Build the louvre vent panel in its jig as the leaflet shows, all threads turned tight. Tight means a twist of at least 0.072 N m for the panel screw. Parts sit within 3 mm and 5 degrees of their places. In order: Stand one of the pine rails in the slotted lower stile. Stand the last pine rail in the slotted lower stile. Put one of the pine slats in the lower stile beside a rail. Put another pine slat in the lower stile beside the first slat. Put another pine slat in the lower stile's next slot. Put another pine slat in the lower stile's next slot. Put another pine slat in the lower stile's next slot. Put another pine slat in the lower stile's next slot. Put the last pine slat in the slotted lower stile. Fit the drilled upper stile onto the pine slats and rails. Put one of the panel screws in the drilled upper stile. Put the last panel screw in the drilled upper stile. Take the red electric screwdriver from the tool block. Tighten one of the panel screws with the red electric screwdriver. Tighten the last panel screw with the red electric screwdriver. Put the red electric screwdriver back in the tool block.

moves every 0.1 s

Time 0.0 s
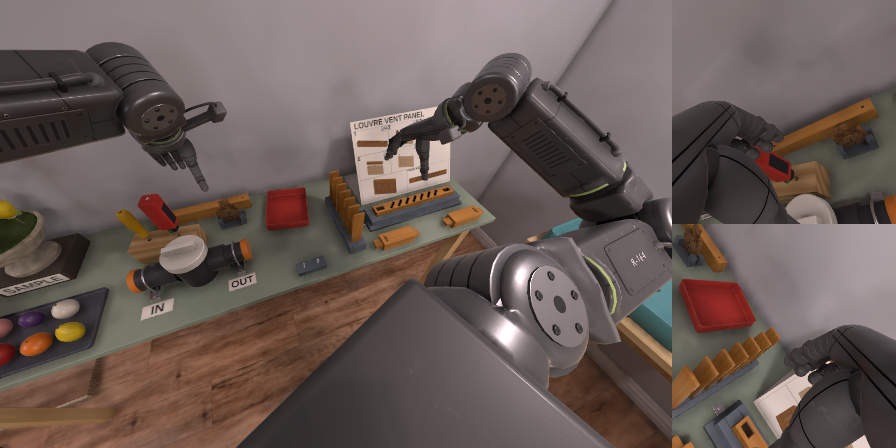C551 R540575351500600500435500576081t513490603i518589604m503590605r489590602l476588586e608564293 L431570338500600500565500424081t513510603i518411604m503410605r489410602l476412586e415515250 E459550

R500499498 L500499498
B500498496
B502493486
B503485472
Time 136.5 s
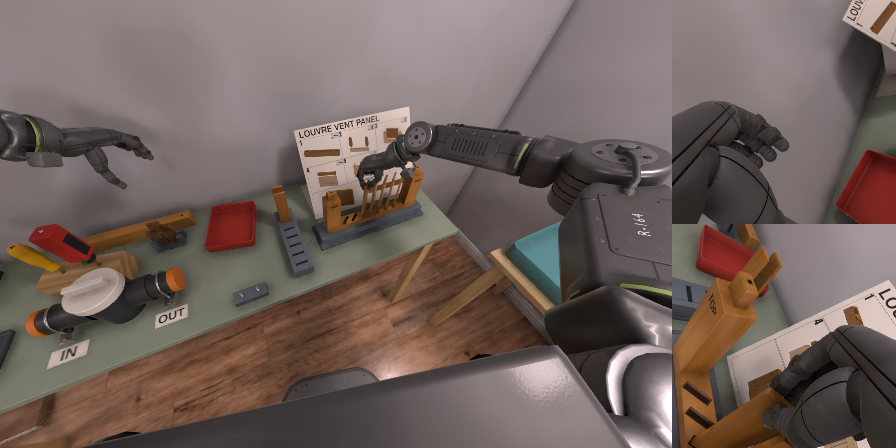C552 R524612370492600502408492538000t513533603i520545605m505545605r492535547l482535543e594553306 L399573341505598517474518405066t512500604i518422606m503421605r489421602l477420590e375562244 E490552

hold
Rt504531483i496482491m499484490
Rt501512496i498494498m500494497
R501500499t500499500i500501500m500501500
Ri501501500
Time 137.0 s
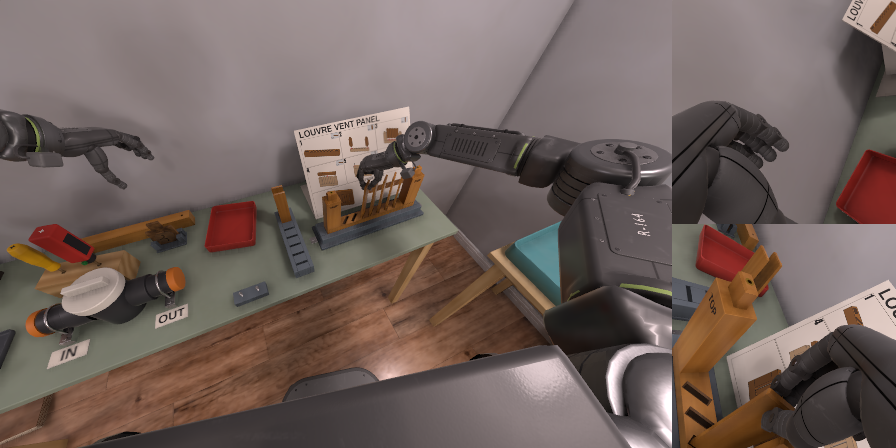C552 R524612371492600502408492538003t513531604i519546606m505546605r492536547l482535543e594553306 L399573341505598517474518405066t512500604i518422606m503421605r489421602l477420590e375562244 E490552

Rt500499500i501502500m500502500
Rt500499500i500502500m500502500
Rt500496500i500505500m500505500r500499501l500500501
Rt500495500m500505500r500500503l500498502
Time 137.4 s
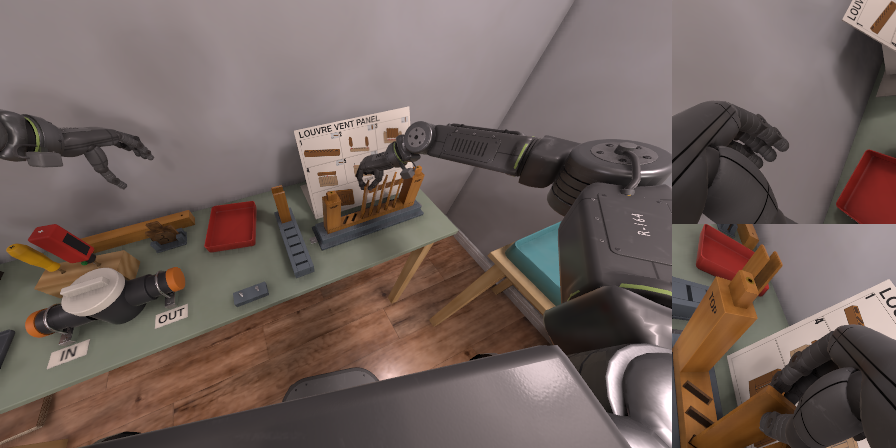C552 R524612370492600502408492538008t513529604i520550606m505550605r492535548l482535543e594553306 L399573341505598517474518405066t512500604i518422606m503421605r489421602l477420590e375562244 E490552

Rt500495500r500499503l500499504
Rt500498501r500499506l500499503
Rt500500501
R500499499r500499504l500500503
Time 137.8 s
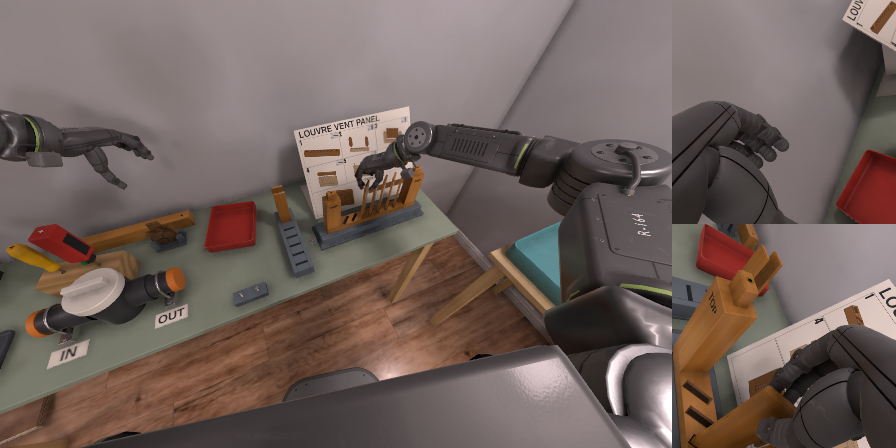C552 R524612370492600502408492538014t513525605i520552606m505552605r492534553l482533547e594553306 L399573341505598517474518405066t512500604i518422606m503421605r489421602l477420590e375562244 E490552

R500497498t500501500
R500488497r500500502
R499477495r500500501l500500501
R496466486500502500500
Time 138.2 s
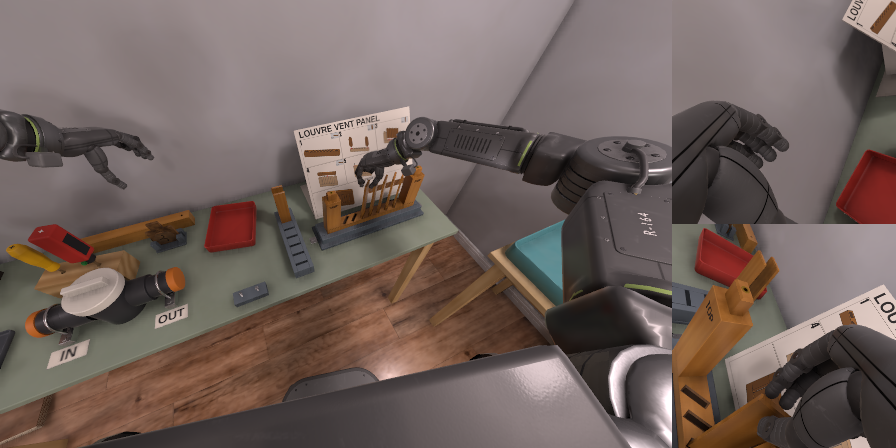C552 R524609370492600502408492538013t513526605i520552606m505552605r492534555l482533549e595552306 L399573340505598517474517405066t512500604i518422606m503421605r489421602l477420590e374562244 E490552

R491459476500504500500l501499501
R484456464499508499500e512468489
R476455457499511499500e507461490
R463461458499516498500
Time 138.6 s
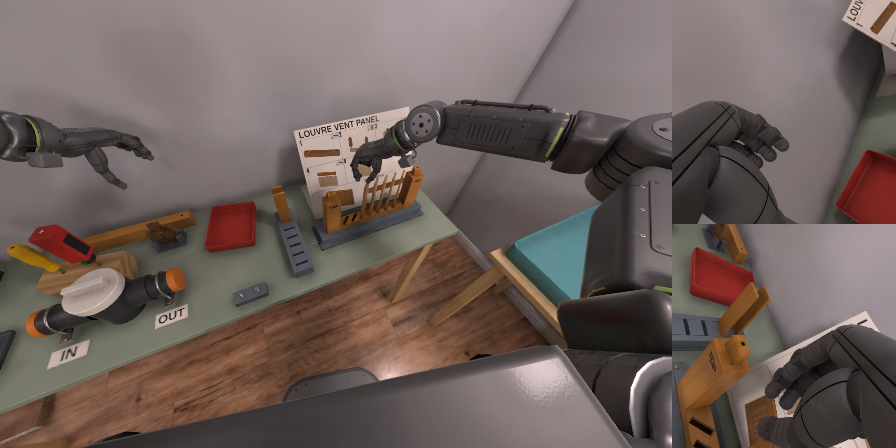C552 R518595360493600502411493546013t513526605i520552606m505552605r492534555l482532550e599543302 L399573341505598517474518405066t512500604i518422606m503421605r489421602l477420590e374562244 E490552

R450469465498519498500
R438481476498523498500
R432490485497525498500
R428496491498526498500
